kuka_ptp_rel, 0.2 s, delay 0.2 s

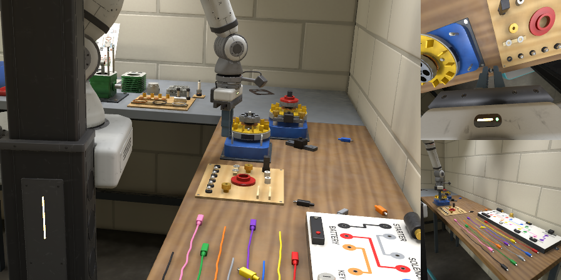R joints 68 27 129 0 23 42, 211 -369 83, 0 0 -100, -95 33 0, 12. Torso joints 548. Base. Camera -1195 -299 473, 96 -2 -28, -1 -100 4

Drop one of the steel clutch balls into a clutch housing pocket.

PTP_REL {A1 -3.51, A2 0.96, A3 -6.61, A4 -0.02, A5 5.65, A6 3.52}
GRIP(8.1)
